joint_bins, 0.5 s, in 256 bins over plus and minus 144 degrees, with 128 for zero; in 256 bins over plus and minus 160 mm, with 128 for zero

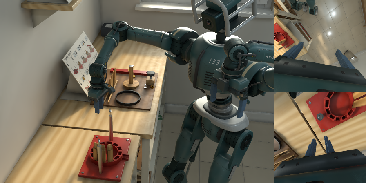R joints 102 56 -115 97 -84 74 -82, 476 -306 175, 0 1 -100, 86 51 1, 28. L joints -3 128 30 108 135 -98 33, 334 319 479, 0 0 -100, 0 100 0, 110. Torso joints 456. Base. Camera 1185 964 1158, -51 -69 -52, -81 59 1

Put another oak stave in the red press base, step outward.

133 145 125 127 126 131 137 65 128 128 128 128 128 128 128 255 128 128 128 128
